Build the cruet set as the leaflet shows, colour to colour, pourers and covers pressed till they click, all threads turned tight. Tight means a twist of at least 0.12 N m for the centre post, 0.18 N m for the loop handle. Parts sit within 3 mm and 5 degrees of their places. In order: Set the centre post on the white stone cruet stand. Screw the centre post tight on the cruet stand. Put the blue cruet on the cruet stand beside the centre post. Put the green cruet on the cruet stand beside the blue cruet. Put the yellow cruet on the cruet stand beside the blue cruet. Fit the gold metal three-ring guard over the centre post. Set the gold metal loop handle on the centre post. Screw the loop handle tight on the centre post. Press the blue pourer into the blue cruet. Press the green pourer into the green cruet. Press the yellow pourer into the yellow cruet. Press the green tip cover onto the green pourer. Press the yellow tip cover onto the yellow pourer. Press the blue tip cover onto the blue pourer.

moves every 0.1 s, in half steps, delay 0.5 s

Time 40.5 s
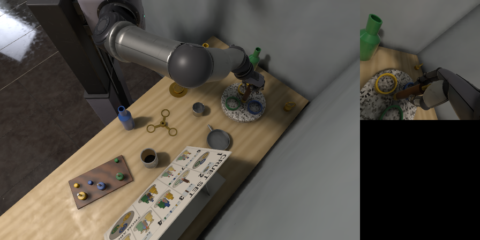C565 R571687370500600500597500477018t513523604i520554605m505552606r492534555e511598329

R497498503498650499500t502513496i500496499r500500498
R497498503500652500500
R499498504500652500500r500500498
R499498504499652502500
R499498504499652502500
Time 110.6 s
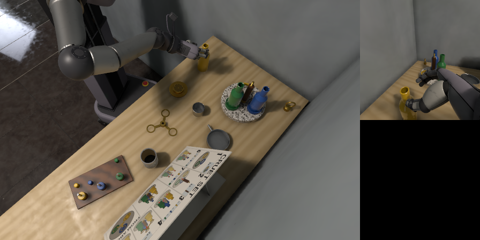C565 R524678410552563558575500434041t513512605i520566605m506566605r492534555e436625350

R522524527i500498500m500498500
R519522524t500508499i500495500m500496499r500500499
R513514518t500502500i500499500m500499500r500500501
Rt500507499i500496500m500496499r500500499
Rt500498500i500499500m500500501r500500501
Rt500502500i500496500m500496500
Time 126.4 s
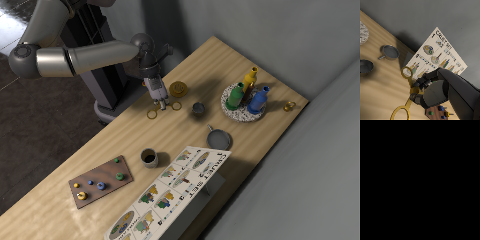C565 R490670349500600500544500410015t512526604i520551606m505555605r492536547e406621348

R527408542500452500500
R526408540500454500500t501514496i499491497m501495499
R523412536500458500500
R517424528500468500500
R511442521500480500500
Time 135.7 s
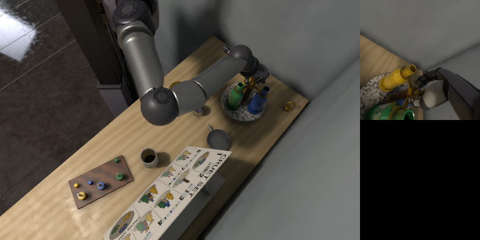C565 R570676371502600497595499530028t512519605i520559605m505560606r492534555e492620315

hold
hold
hold
hold
Re499492502
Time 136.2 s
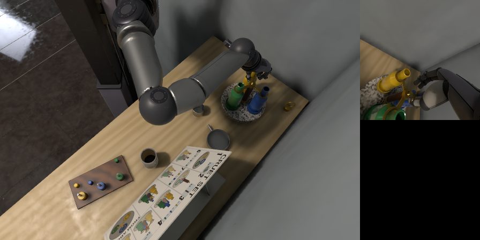C565 R570671371502600497596499530028t512519605i520559605m505560606r492534555e492619315

Re501484503
Re501476503
Re501474503
Re504468506
Re502462505
R499498502e505460508
Re503458508
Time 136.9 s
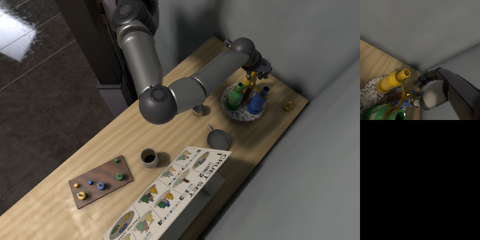C565 R570671371502600497596499530028t512519605i520559605m505560606r492534555e492617315

Re505456510
hold
hold
hold
hold
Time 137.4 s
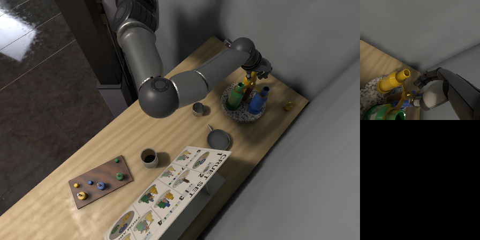C565 R570671371502600497595499530028t512519605i520559605m505560606r492534555e493610317

hold
R501484503
R504468506500502500500t501498500i499502500m500501500
R518454513500504500500
R535452522500506500500t500497500i500503500m500503500
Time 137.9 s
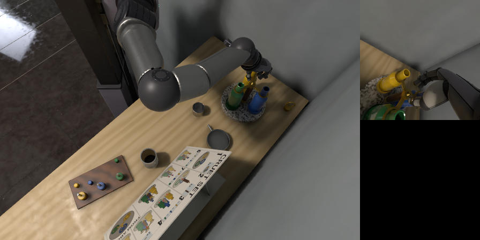C565 R570670371502600497596499530028t512519605i520559605m505560606r492534555e493606318

R560474533499508502500
R580506543501510503500t500497500i500503500m500504500
R597538548502512501500t500497500i500503500
R605560544503512499500t500497500i500503500m500503500
R610576527503512499500t500496500i500504500m500503500
R610582503503512499500
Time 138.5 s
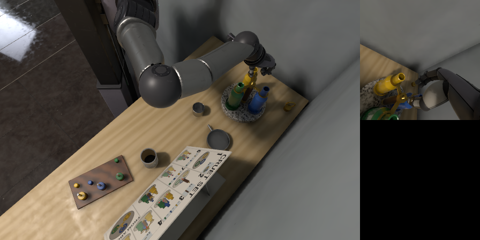C565 R573664373501600497596499527032t513517605i520561605m505562606r492534555e497600321

R606584474503514499500t500495500i500504500m500504500
R600582450503514499500t500497500
R589582435503514499500t500496500i500504500m500504500
R578580429501512498500
R562576438501512498500t500496500i500503500m500503500
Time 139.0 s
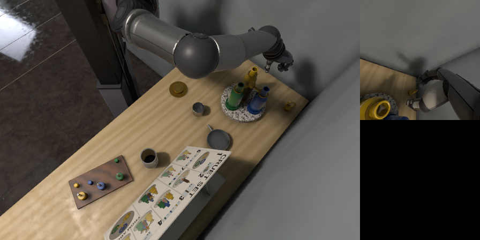C565 R593673380500600498598501520041t512513605i520566605m505566606r492534555e518597336

R546570451i500502500
R530560466501506498500
R516548480
R508530490
R501516496498502499500
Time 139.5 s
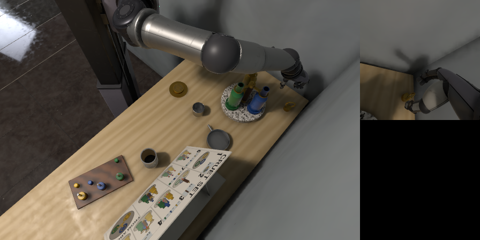C565 R612689370499600500599501511051t512508605i520571605m505571606r492534555e529610343

hold
hold
hold
hold
hold
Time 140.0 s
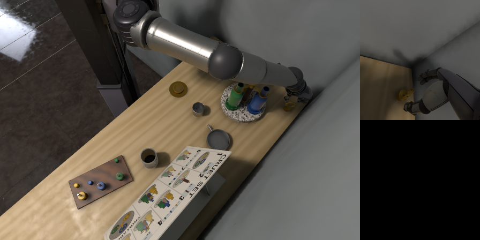C565 R617700364499600500600501507054t512506605i520572605m505572606r492534555e532618346

hold
R497496501
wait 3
R497512501
R497526501
R499542504
R499550504t500502500i500498500m500498500
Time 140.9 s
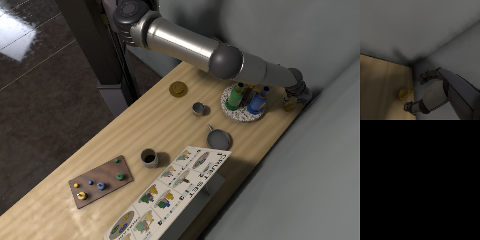C565 R617700364499600500600501507054t512506605i520572605m505572606r492534555e532618346

R499544504t501504500i500497500
R497536501t500502500i500496500m500497500
R497524501t500502500i500498500
R497518501t500508499i500496500m500495499r500500498
R499514502t500504500m500496500r500500501
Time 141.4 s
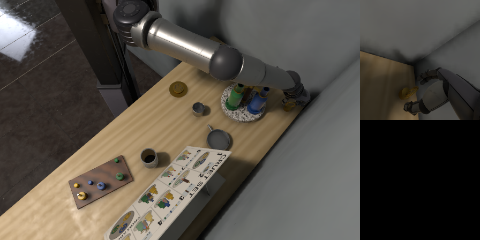C565 R617706364499600500600501507054t512506605i520572605m505572606r492534555e533621348

R499512502t500504500i500495500m500495500r500500501
R499512502t500502500i500498500m500499500r500500501
R497510501t501508499i500496500m500496499r500500499
R497508501t500502500i500499500m500498500r500500499
Rt500507499i499495499m500495499r500500499
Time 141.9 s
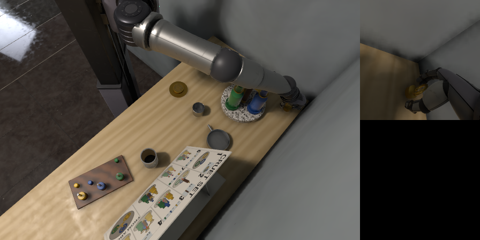C565 R617712364499600500600501507042t513513604i520567605m505567605r492534554e533626349

Rt500498500i500501500m500501500r500500501
Rt500502500i500497500m500497500
Rt500503501i500497501m500496501
Rt500503500i500496500m500496500
Rt500504500i500495500m500495500
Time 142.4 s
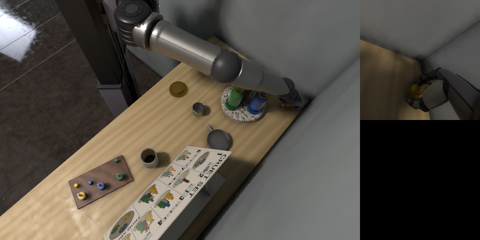C565 R617714364499600500600501507033t513517604i520563605m505562605r492534555e534627350

Rt500504500i500494500m500495500
hold
Rt500502499i500499499m500499499
Rt501509497i499497498m500497498r500500498
Rt501516495i499494498m500494497
Rt501516495i499493498r500500497
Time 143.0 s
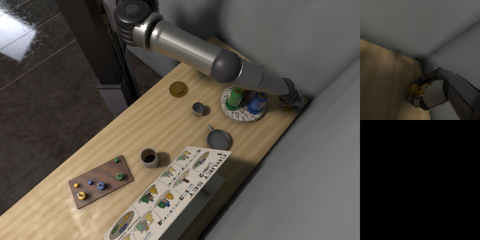C565 R617714364499600500600501507024t513521604i520558605m505557605r492534556e534627350

Rt501515496i499492498m500493498
Ri499491498r500500498
Rm500492497r500500498
Rr500500498
hold
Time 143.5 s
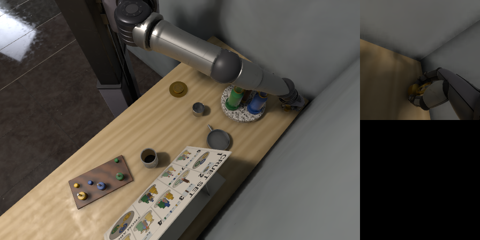C565 R617714364499600500600501507021t513523604i520557605m505556605r492534554e534627350

Rr500500498
hold
hold
R497484501r500501498
R497468503
R490452509500506500500
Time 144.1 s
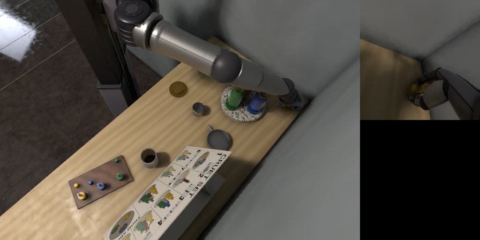C565 R617714364499600500600501507020t513523604i520556605m505555605r492534550e534627350

R483442517500514500500
R470432529500526500500t502515496r500501499
R459424540500534500500
R447418548500542500500e484418492
R439416554500546500500
R432414555500548500500
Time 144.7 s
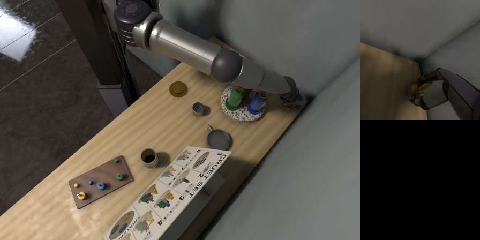C565 R616710365499600500600501505020t513523604i520556605m505555605r492535548e533622349

R428412554500548500500
R423412546498548499500
R419410533498548499500
R415410515500548500500
R413410499499548502500
